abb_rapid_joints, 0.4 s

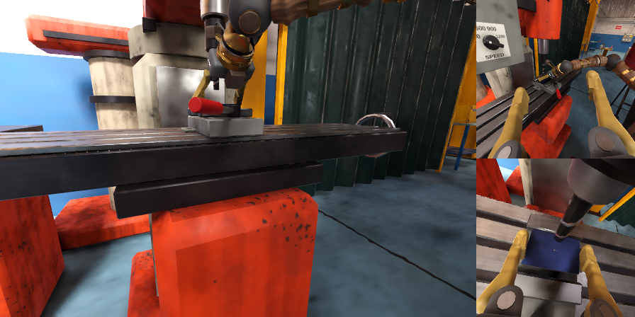R joints 117 38 66 94 61 54 70, 662 -202 1036, 79 0 -62, 0 -100 0, 89. L joints 146 73 77 138 -86 -22 -126, 361 112 1260, 57 -82 -7, -76 -56 32, 100. Torso joints 322. Camera 174 -38 1017, 89 -40 -24, -41 -91 1
T_ROB_R: MoveAbsJ [116.9,37.7,66.4,94.3,61.4,54.5,70.2], vmax, fine, tool0;
T_ROB_R: g_MoveTo 89.3;
T_ROB_L: MoveAbsJ [145.8,73.2,76.5,138.0,-85.9,-22.1,-126.4], vmax, fine, tool0;
T_ROB_L: g_MoveTo 100.0;
Set_torso [322.2];

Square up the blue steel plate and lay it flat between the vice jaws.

T_ROB_R: MoveAbsJ [116.8,37.7,66.2,94.7,60.9,54.8,71.0], vmax, fine, tool0;
T_ROB_R: g_MoveTo 100.0;
T_ROB_L: MoveAbsJ [145.9,73.3,76.6,138.1,-85.9,-22.2,-126.4], vmax, fine, tool0;
